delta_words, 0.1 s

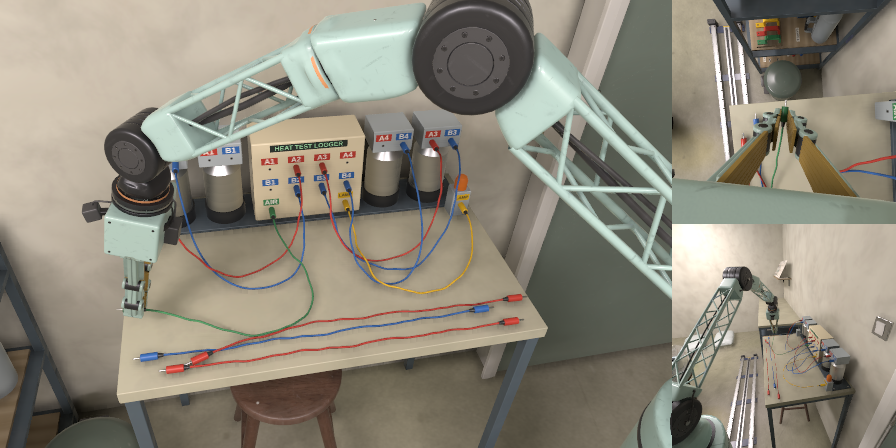R -329 765 694, -22 98 0, 1 1 100, 12. Base. Camera 847, 2 63 77, 100 -4 0

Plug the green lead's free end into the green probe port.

R left 7 up 9 away 18 tipaway 1 cw 9 close 12 B500500500
